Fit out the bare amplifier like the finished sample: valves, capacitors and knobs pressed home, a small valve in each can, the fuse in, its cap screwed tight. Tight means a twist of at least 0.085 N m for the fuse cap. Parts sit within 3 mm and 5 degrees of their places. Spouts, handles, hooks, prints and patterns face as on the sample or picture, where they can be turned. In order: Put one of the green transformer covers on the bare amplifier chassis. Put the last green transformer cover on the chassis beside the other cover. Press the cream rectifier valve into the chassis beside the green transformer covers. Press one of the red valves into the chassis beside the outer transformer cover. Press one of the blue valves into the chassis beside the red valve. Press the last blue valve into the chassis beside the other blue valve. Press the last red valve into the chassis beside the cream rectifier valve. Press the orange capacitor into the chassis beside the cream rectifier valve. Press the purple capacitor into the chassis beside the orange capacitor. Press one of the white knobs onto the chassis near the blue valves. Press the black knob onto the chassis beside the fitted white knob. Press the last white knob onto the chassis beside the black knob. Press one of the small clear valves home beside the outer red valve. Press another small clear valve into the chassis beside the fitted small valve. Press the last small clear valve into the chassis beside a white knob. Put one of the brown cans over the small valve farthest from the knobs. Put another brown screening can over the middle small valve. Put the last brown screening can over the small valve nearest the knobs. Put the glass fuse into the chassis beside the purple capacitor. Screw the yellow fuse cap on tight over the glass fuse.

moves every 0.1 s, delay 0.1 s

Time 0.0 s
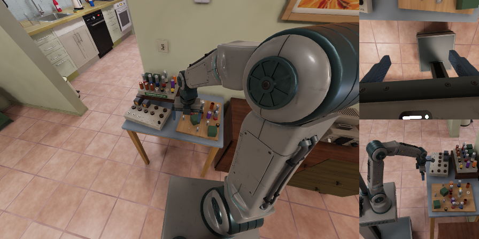C550 R509626355500600500599500489110e536520285 E506551

hold
B500500503
B501500509
B501500519
B502500531
B502500541
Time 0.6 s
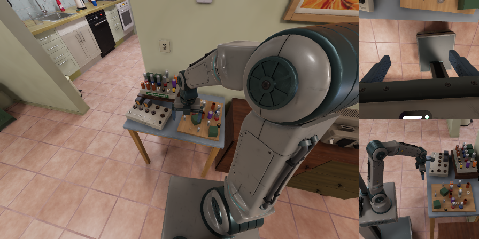C550 R509626355500600500599500489110e536520285 E506551

R499500500 B503500549
R499500500 B503500556
B504500563
B504500570
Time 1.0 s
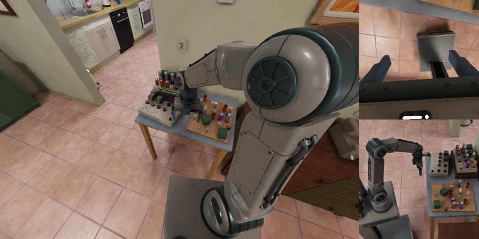C550 R509626355500600500599500489110e536520285 E506551

B505500576
B505500581
R499500500 B505500584
B505500586
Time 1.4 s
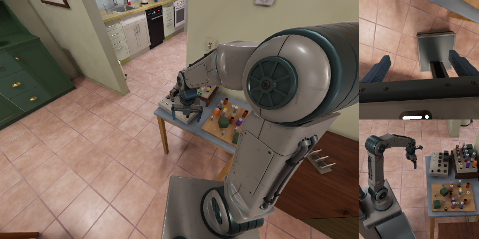C550 R509626355500600500599500489110e536520285 E506551

B505501587
B505501588
B505501587
B505501584
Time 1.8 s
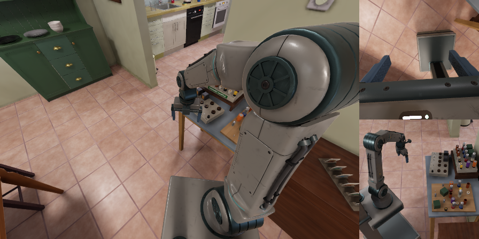C550 R508626355500600500599500489110e536520285 E506551

B505500579
B505500574
B504500569
B504500563
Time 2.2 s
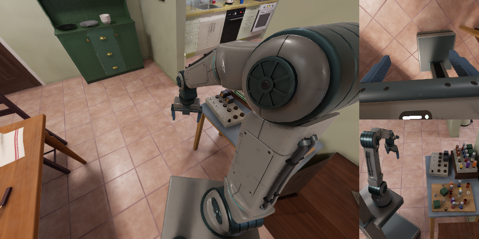C550 R509626355500600500599500489110e536520285 E506551

R501500499 B503500555
B503500546
R501500500 B502500536
B502500527
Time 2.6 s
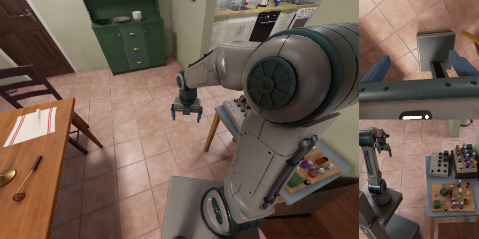C550 R509626354500600500599500489110e536520285 E506551

R501500501 B501500517
B501500508
B507500506
B520500512
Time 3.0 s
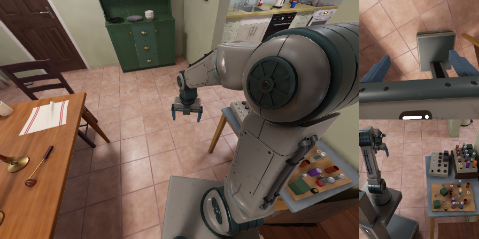C550 R509626355500600500599500489110e536520285 E506551

B536501523
B549502533
B557502539
B561502539
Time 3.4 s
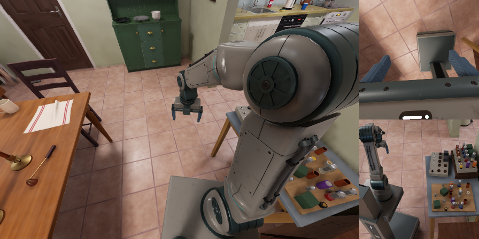C550 R509626355500600500599500489110e536520285 E506551

B560502538
B554502535
B543502528
B529501518
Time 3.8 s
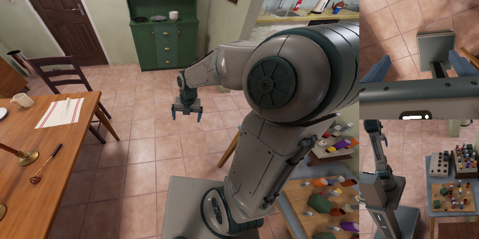C550 R509626355500600500599500489110e536520285 E506551

B513501507
hold
hold
hold
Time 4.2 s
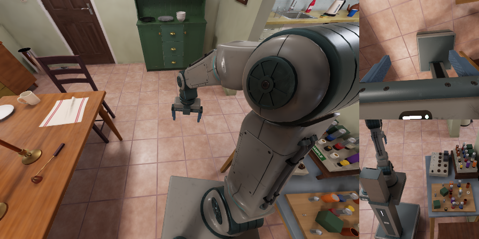C550 R509626355500600500599500489110e536520285 E506551

hold
hold
hold
B500500500 E495500
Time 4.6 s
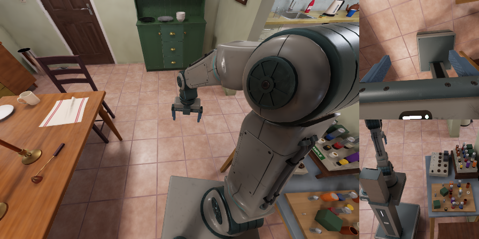C550 R509626355500600500599500489110e536520285 E506551

E476499
E447497
E412495
E382494
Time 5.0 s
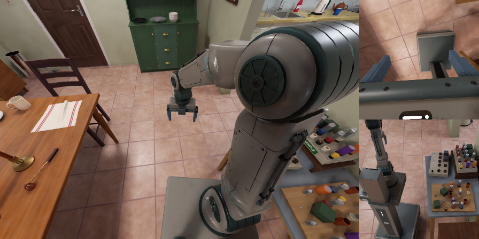C550 R500626355500600500600500497110e532520288 E502551

E358492
E346492
E344492
E354492
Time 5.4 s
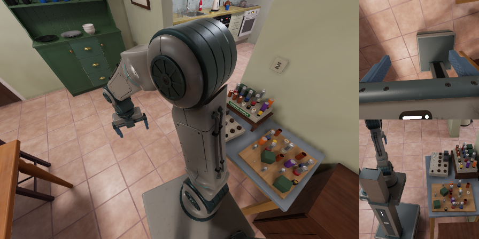C548 R438626337500600500588500548110e500520296 E471549

E375493
E405495
E441497
hold
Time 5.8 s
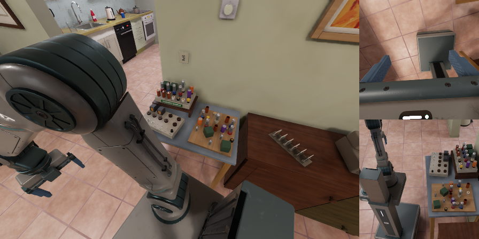C547 R392627288500600500549500587110e466521285 E439547

hold
hold
hold
hold
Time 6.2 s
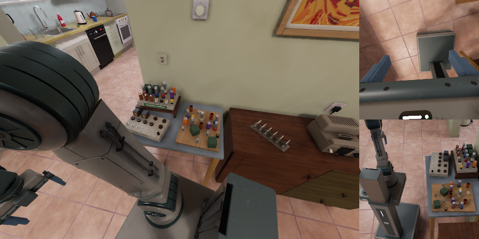C546 R387627276500600500540500592110e461521281 E433547

hold
R501494502
R503488507500501500500
R507486518500502500500
R512489529500503500500
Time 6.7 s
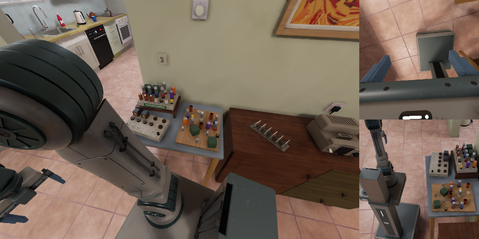C546 R387624278500600500541500591110e463520281 E433547

R516493539500504500500
R519498545500505500500
R521503549500506500500
R522506551500506500500
